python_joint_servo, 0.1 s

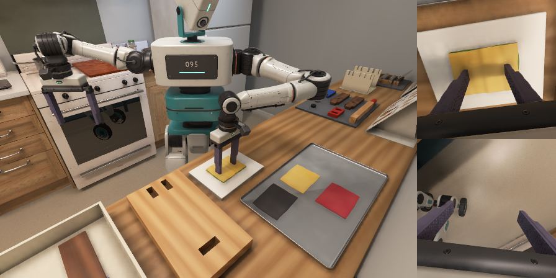R joints 15 104 0 121 110 -96 30, 316 -409 197, 0 0 -100, 0 -100 0, 128. L joints 86 40 -95 119 -97 85 -56, 374 134 33, 1 0 -100, 69 -72 1, 71. Torso joints 335. Base. Camera 1004 86 565, -84 -2 -55, -2 100 -1
right.servo_j([0.267, 1.808, 0.003, 2.109, 1.911, -1.683, 0.525])
right.gripper.move(0.128)
left.servo_j([1.500, 0.701, -1.658, 2.084, -1.689, 1.476, -0.985])
left.gripper.move(0.071)
torso.move(0.335)
base.move(0.000, 0.000, 0.000)

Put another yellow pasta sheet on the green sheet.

right.servo_j([0.258, 1.811, 0.011, 2.108, 1.914, -1.682, 0.526])
left.servo_j([1.493, 0.705, -1.664, 2.084, -1.695, 1.472, -0.988])
